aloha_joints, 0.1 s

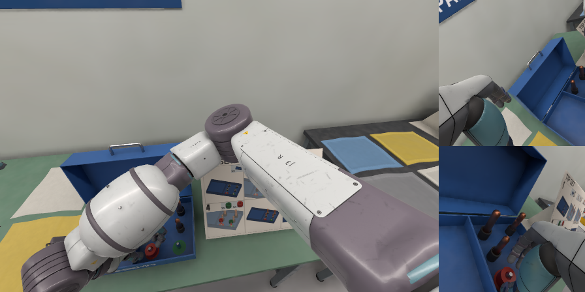R joints 104 -9 -111 110 -110 115 -7, 414 181 54, 3 -5 -100, 63 -78 6, 37, tips 22 29 154, 30 87 155, 6 85 154. L joints 80 110 -52 125 108 -52 -10, 487 496 356, 1 1 -100, -90 44 -1, 119, tips 22 14 152, 30 -130 154, 6 -130 154. Torso joints 479. Base. Head -10 42. Camera 199 -14 648, 73 -13 -67, -17 -98 0
[1.390, 1.916, -0.903, 2.175, 1.881, -0.905, -0.173, 1.00, 0.022, 0.014, 0.152, 0.030, -0.130, 0.154, 0.006, -0.130, 0.154, 1.808, -0.154, -1.945, 1.922, -1.918, 2.010, -0.115, 0.31, 0.022, 0.029, 0.154, 0.030, 0.087, 0.155, 0.006, 0.085, 0.154, 0.479, 0.000, 0.000, 0.000, -0.174, 0.732]

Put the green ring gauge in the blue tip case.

[1.390, 1.916, -0.903, 2.176, 1.881, -0.905, -0.173, 1.00, 0.022, 0.014, 0.152, 0.030, -0.130, 0.154, 0.006, -0.130, 0.154, 1.815, -0.153, -1.936, 1.928, -1.908, 2.017, -0.115, 0.30, 0.021, 0.029, 0.154, 0.030, 0.086, 0.154, 0.006, 0.086, 0.154, 0.479, 0.000, 0.000, 0.000, -0.173, 0.732]
